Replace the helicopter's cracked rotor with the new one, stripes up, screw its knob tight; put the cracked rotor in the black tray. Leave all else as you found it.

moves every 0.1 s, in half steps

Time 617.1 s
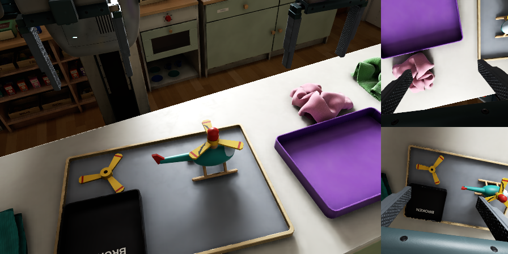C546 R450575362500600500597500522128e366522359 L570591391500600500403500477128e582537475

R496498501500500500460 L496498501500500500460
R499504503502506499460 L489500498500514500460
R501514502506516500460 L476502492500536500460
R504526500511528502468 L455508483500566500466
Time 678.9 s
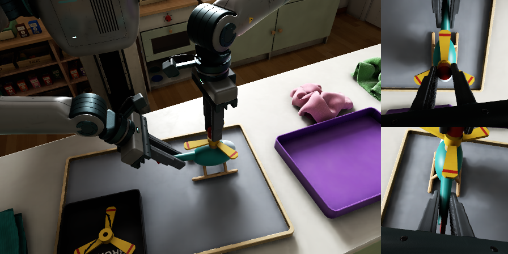C546 R487641361564576511517500401018e362571351 L509621365500600500476500597027e566545427

L499498503500638500500
L499498503500638500500
L497498503500638500500e501512497
L499498503500638500500
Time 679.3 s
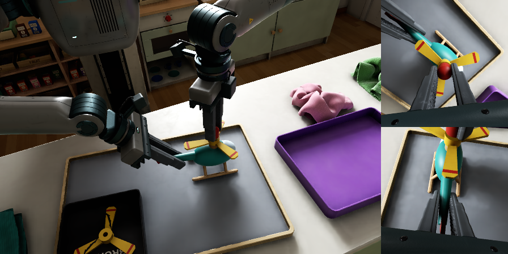C546 R487641361564576511517500401018e362571351 L509621365500600500556500583027e567547427

L499498503500638500500
L499498503500636500500e498510494
L499498503500636500500
L499498503500638500500
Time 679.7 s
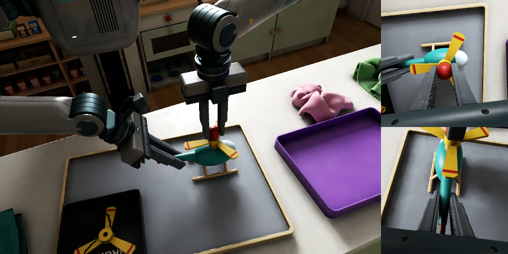C546 R487641361564576511517500401018e362571351 L509622365500600500599500514027e567548427

L497498503500638500500e499508496
L499498503500630500500
L499498503500590500500
L499498503500546500500
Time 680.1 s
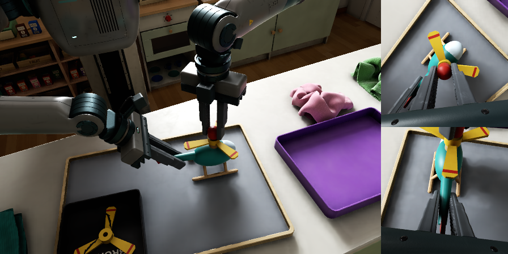C546 R487641361564576511517500401018e362571351 L509622365500600500585500448027e567550427

hold
hold
hold
L498498501502500499513
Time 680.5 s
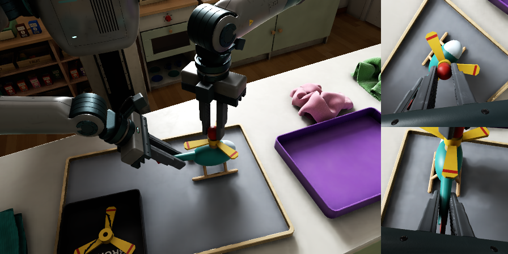C546 R488641361564576511517500401018e362571351 L509622365500600500584500445027e567550427

hold
hold
hold
L497498503500492500500
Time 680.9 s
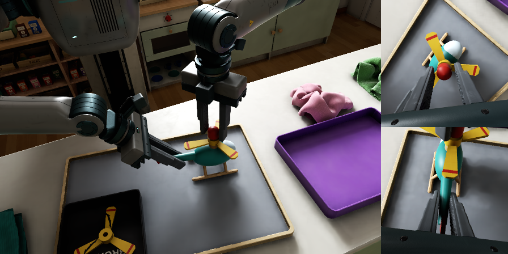C546 R487641361564576511517500401018e362571351 L509622365500600501584500445040e567550426

L497498503500454500500
L497498503500410500500e497494497
L498498501499376498500
L498496501499366498500
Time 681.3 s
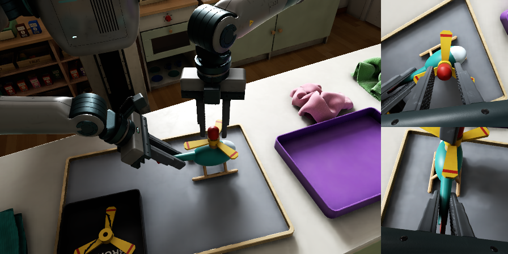C546 R487641361564576511517500401018e362571351 L509622365500600501600500496040e567549426

L498496501499364498500e497488499
L496496501498362501500
L496498501500362500500
L498498501500362500500e497492497
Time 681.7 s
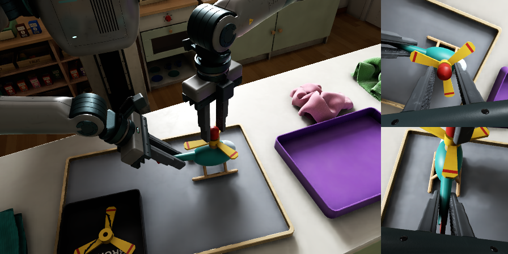C546 R487641361564576511517500401018e362571351 L509622365500600500570500571040e567547427

L498498501500362500500
L498496501499362498500
L499498503500364500500e494490496
L498498501500364500500
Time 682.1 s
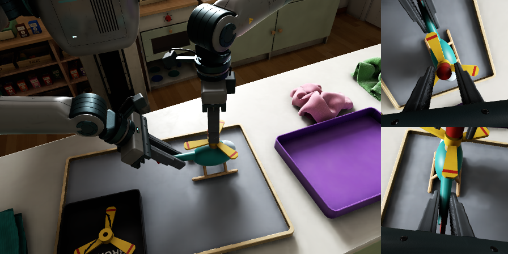C546 R487641361564576511517500401018e362571351 L509622365500600500494500600040e567546427

L498498501500364500500
L498498501500362500500e494488496
L498498501500362500500
L498496501500362500500
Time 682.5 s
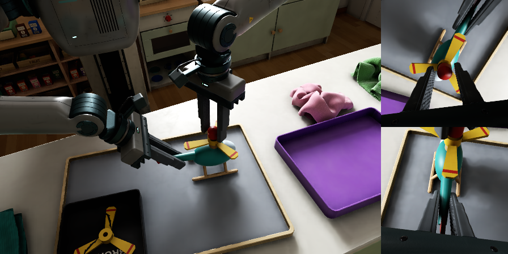C546 R487641361564576511517500401018e362571351 L509622365500600500422500562040e566543427

L497498503502362499500e494488496
L497498503500362500500
L498498501500364500500
L498498501500364500500e494488496
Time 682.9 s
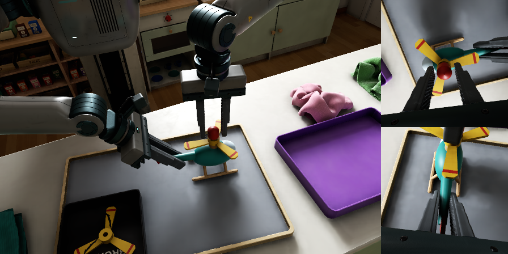C546 R487641361564576511517500401018e362571351 L509622365500600500401500484040e566541427

L498498501500362500500
L498496501500370500500
L497496503500410500500
L499498503500454500500
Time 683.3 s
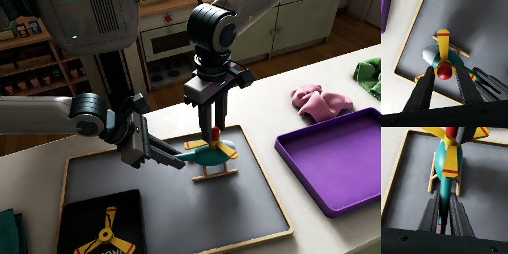C546 R487641361563576511517500401018e362571351 L509621365500600500434500425040e565539427

hold
L498498501500498500461
L496498501500500500500
hold
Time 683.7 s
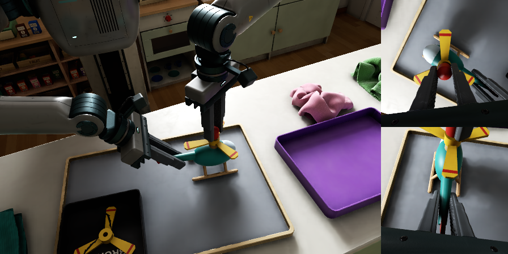C546 R487641361564576511517500401018e362571351 L509622365500600500437500423027e565539427

hold
L497498503500508500500e497496497
L497498503500546500500e499500498
L499498503500592500500
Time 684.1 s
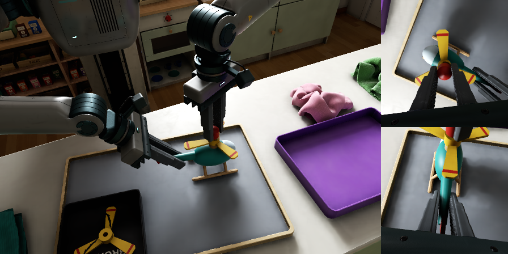C546 R487641361564576511517500401018e362571351 L509622365500600500426500433027e565539427

L498498501500624500500
L498498501500634500500e500514496
L498498501500636500500
L499498503500636500500
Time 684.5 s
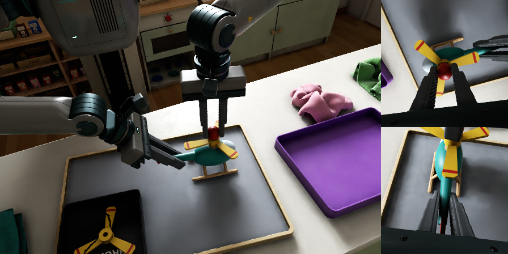C546 R487641361564576511517500401018e362571351 L509622365500600500400500508027e566541427

L499498503500638500500e504518499
L499498503500638500500
L499498503500638500500e501512497
L499498503500636500500
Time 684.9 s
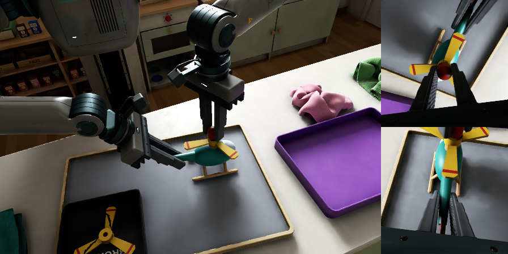C546 R487641361563576511517500401018e362571351 L509622365500600500439500579027e566544427

L499498503500636500500
L499498503500636500500e498510494
L499498503502638499500
L499498503502638499500
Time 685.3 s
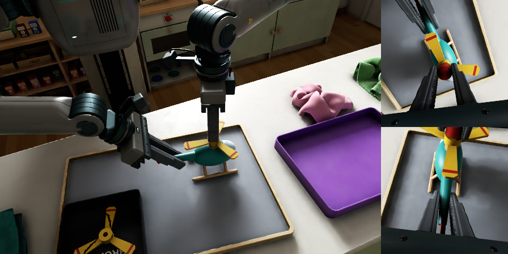C546 R487641361564576511517500401018e362571351 L509622365500600500518500598027e567546427

L499498503500638500500e498512494
L499498503500638500500
L499498503500638500500
L498498501500638500500e498510494
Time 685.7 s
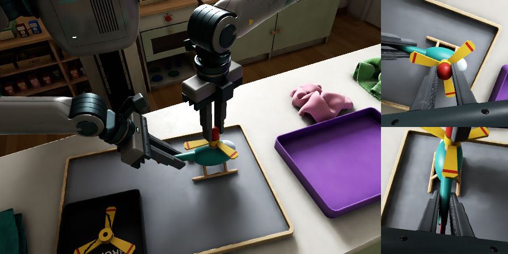C546 R487641361564576511517500401018e362571351 L509622365500600500585500553027e567548427

L498498501500636500500
L498498501499636498500
L498498501499638498500e498510494
L498498501500630500500
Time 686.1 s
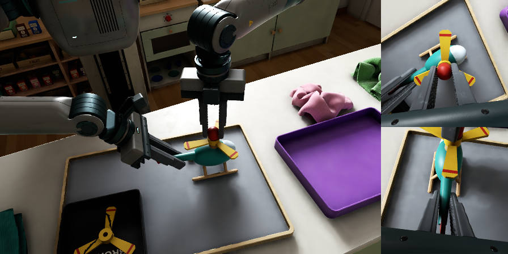C546 R487641361564576511517500401018e362571351 L509622365500600500596500472027e567550426

L498498501500592500500
hold
hold
hold
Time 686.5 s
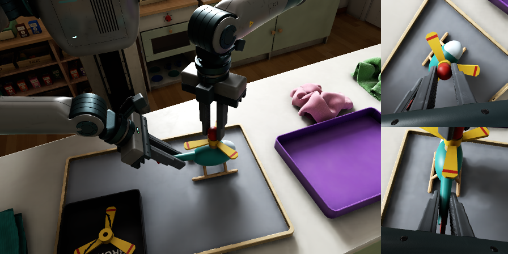C546 R487641361564576511517500401018e362571351 L509622365500600500584500445027e567550426

hold
L499498503500500500513
hold
hold
L496498501
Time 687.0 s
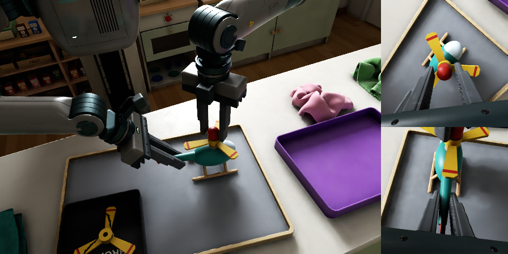C546 R487641361564576511517500401018e362571351 L509622365500600500584501445040e567550427

L496498501499494498500
L496498501499454498500
L498498501500410500500e497492497
L498498501500378500500
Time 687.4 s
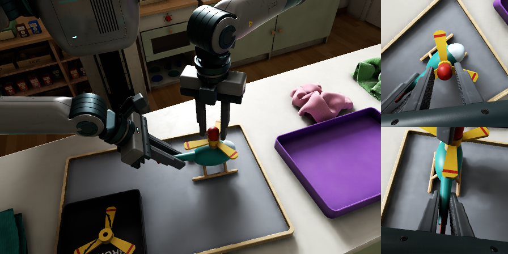C546 R487641361564576511517500401018e362571351 L509622365500600500597500476040e567550426

L498496501500366500500
L498496501500364500500e497488499
L498496501500364500500
L498498501500364500500
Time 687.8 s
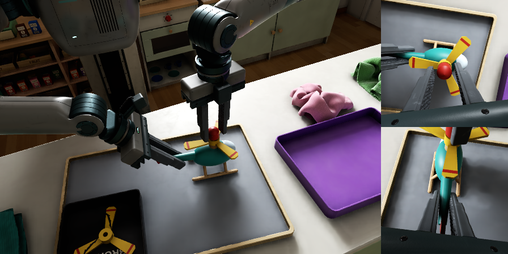C546 R487641361564576511517500401018e362571351 L509622365500600500584500555040e567548427

L497500503500364500500
L497498503500364500500e494488496
L497498503500364500500
L498496501500364500500
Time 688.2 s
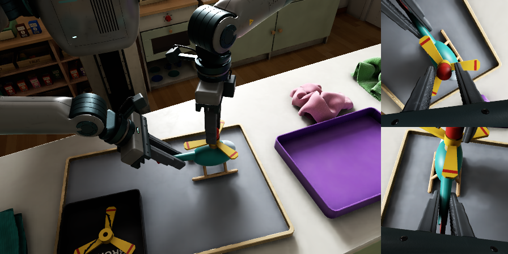C546 R487641361564576511517500401018e362571351 L509622365499600500516500599040e567546427

L498498501502364499500
L498498501502362499500e493490494
L498498501502362499500
L498496501499364498500
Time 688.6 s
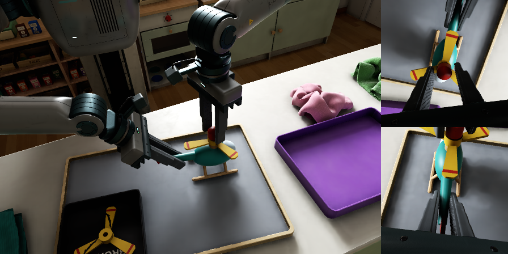C546 R487641361564576511517500401018e362571351 L509622365500600500438500578040e566545427

L498496501499364498500e497488499
L499498503500364500500
L499498503500364500500e495484498
L499498503500364500500
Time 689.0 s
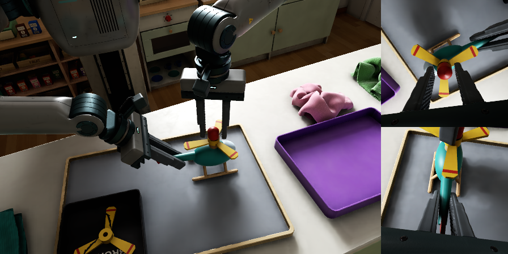C546 R487641361564576511517500401018e362571351 L509622365500600500400500507040e566542427

L496496501500364500500
L496498501500362500500e494488496
L498498501500370500500
L498498501500410500500
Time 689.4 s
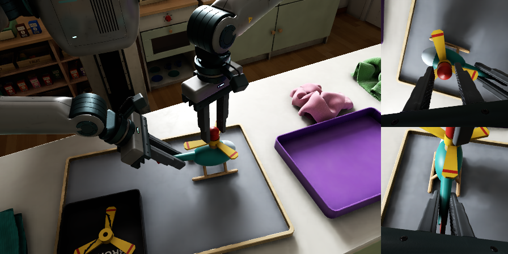C546 R487641361564576511517500401018e362571351 L509622365500600500426500433040e565540427

L498498501500454500500
hold
L498498501500498500460
hold
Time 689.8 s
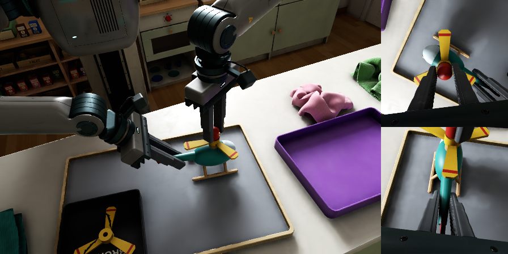C546 R487641361564576511517500401018e362571351 L509622365500600500435500424027e565540427

hold
hold
L497498503500508500500
L497498503500544500500
L497498503500586500500e501508497
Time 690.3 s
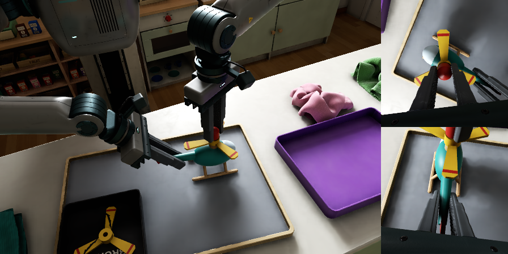C546 R487641361564576511517500401018e362571351 L509622365500600500429500430027e565540427

L499498503500618500500
L499498503500628500500
L499498503500630500500e500516496
L499498503500630500500
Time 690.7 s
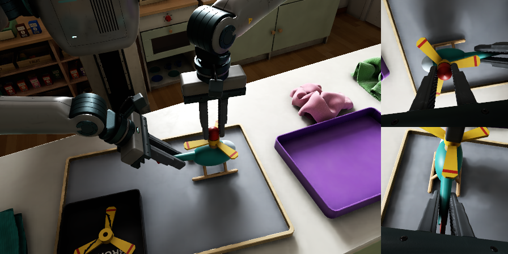C546 R487641361564576511517500401018e362571351 L509622365500600500400500496027e566542427

L499498503500632500500e499508496
L499498503500632500500
L499498503500632500500
L499498503500632500500e500516496
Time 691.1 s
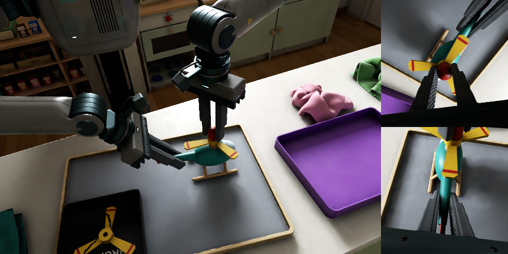C546 R487641361564576511517500401018e362571351 L509622365500600500428500569027e566544427

L499498503500632500500
L499498503500632500500e498510494
L499498503502630499500
L499498503502630499500
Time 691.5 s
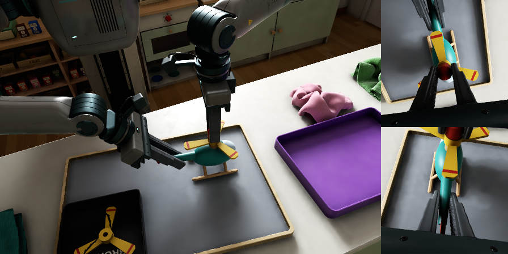C546 R487641361564576511517500401018e362571351 L509622365500600500499500600027e567546427

L499498503500632500500e499508496
L499498503500632500500
L499498503500632500500
L499498503502630499500
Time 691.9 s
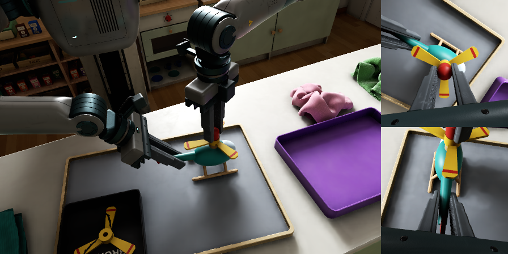C546 R487641361564576511517500401018e362571351 L509623365500600500571500570027e567548427

L498498501500620500500e498510494
L498498501500606500500
L498498501500582500500
L498498501500558500500
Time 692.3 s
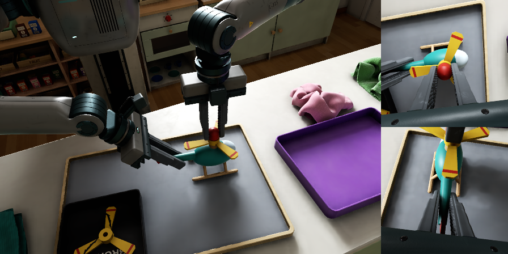C546 R487641361564576511517500401018e362571351 L509623365500600500599500512027e567549426

L498498501500534500500
hold
hold
hold
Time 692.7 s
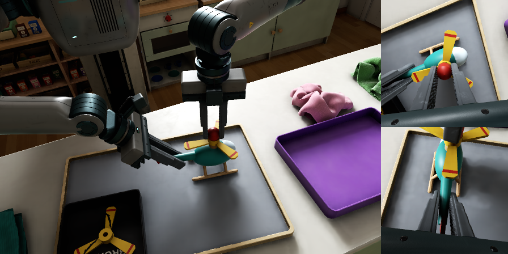C546 R487641361564576511517500401018e362571351 L509623365500600500600500497027e567550426

hold
L499498503499528498500
L499498503499550498500e496498495
L499498503500548500500
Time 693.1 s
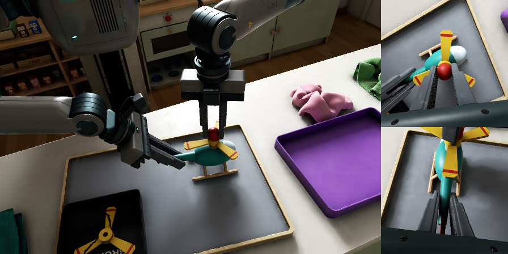C546 R487641361564576511516500401018e362571351 L509623365500600500598500481027e567550426

hold
hold
hold
hold
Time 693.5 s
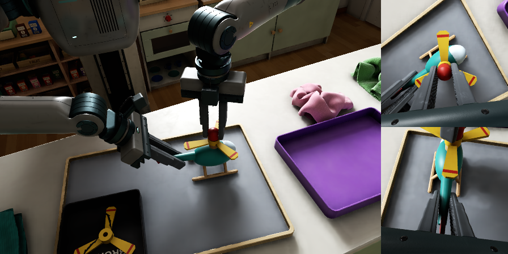C546 R487641361564576511516500401018e362571351 L509623365500600500597500475026e567549426

R498498501500498500532 L496498501500502500524
hold
hold
hold
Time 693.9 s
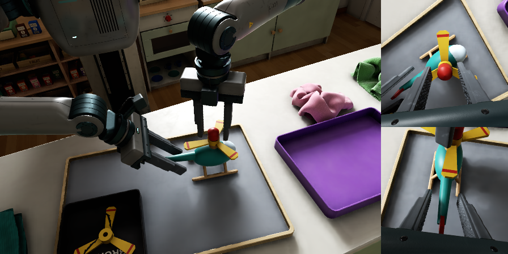C546 R487641360563576511517501401050e362571351 L509623365500600500597500474050e567549426

R488486502 L498484501
R472466500 L498462501
R448440494 L500432504
R428416491 L500404513
